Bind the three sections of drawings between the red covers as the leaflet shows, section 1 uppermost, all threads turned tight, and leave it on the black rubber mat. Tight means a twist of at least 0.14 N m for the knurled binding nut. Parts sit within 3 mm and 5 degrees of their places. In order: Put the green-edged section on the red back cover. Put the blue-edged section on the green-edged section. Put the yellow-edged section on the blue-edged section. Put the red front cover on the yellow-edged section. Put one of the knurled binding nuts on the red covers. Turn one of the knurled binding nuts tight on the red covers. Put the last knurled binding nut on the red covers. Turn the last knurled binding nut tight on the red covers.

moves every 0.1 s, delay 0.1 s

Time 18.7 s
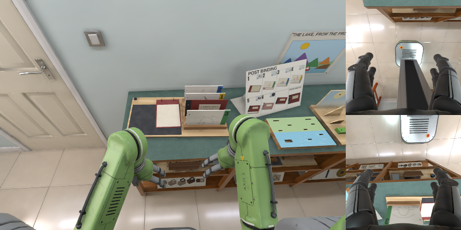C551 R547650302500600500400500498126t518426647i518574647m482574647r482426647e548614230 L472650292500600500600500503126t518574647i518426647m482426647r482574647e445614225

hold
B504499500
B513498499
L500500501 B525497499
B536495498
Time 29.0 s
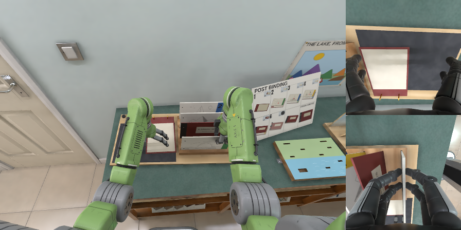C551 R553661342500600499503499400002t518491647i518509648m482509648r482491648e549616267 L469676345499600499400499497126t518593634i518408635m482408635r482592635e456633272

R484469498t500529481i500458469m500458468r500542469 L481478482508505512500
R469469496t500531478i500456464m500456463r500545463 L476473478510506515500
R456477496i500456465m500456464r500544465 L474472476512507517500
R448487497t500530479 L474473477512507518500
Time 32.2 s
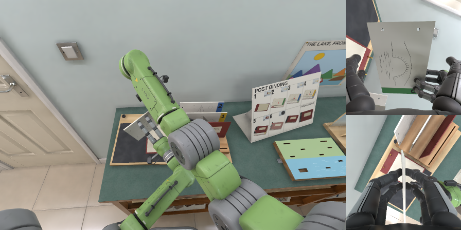C551 R483636367523596516557500418000t518494646i518507646m482507647r482493646e511587293 L473654350442500582477404484126t518593634i518407634m482407634r482593634e457644243

L493502519505500500500
L491502521504500500500t500495504i500505504m500505504r500495504
L491500517502500500500t500495503i500504503m500504503r500496503
L494499509501500500500t500499500i500501501m500501501r500499501
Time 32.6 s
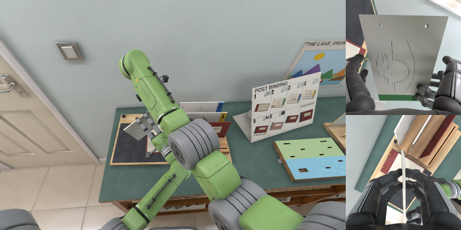C551 R483636367523596516557500418000t518494646i518507646m482507647r482493646e511587293 L470654358442496581477405479126t518588638i518412638m482412638r482588638e459644247

Lt500493503i500510505m500510505r500489505
Lt500500501i500502501m500502501r500498501
Lt500498502i500507504m500507504r500492504
Lt500490504i500520507m500520507r500480507
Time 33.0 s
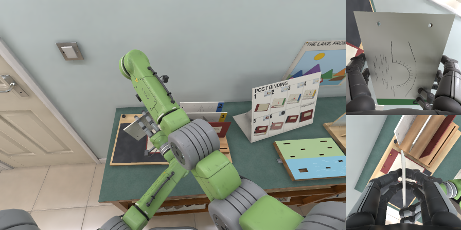C551 R483636367523596516557500418000t518494646i518507646m482507647r482493646e511587293 L469654360442496581477405478126t518584640i518417640m482417640r482583641e459644248

Lt500501500i500498499m500498499r500503499
Li500495498m500495498
L502499499t500504498i500494497m500494497r500505498
Lm500497499r500502499
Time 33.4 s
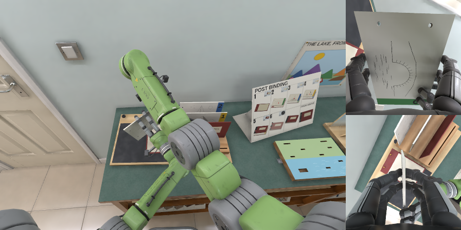C551 R483636367523596516557500418000t518494646i518507646m482507647r482493646e511587293 L469654360442496581477405478126t518585640i518416640m482416640r482584640e459644248

L501499499i500499500m500499500
Lt500499500m500501500r500499500
Li500501501
Lt500495504i500506504m500506504r500495504
Lt500497503i500507504m500504503r500496503
Lt500496503i500507504m500504503r500495503
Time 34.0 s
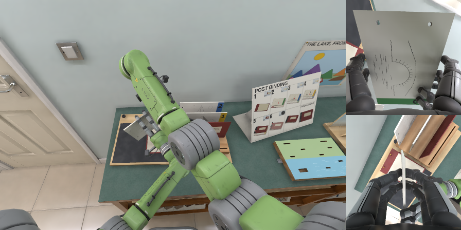C551 R483636367523596516557500418000t518494646i518507646m482507647r482493646e511587293 L469654360442496581477405478126t518584641i518415641m482416640r482584640e459644248

Lt500497501i500507503m500506503r500493503
Lt500488504i500521507m500520507r500479507
Lt500479506i500535509m500534509r500465509
Lt500476507i500540509m500538509r500460509
hold
Rt500529480m500456463r500543466 Lt500477507
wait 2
R501499499t500516492i500475486m500474485r500525486
R502499499t499500500i500499500m500500501r500501500 L501499500
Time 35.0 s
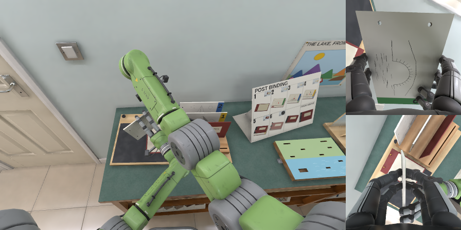C551 R483636367523596516557500418000t518494646i518508646m482507646r482493646e511587293 L469654360442496581477405478126t518579643i518420643m482420643r482580643e459644248

Rt500499500i500501500m500501500r500499500
R502499500t500499500i500501500m500501500r500499500 L502498500
R502499500t500499499i500501499m500501499r500499499 L502498500
R504498500t500498499i500502499m500502499r500499499 L502498500
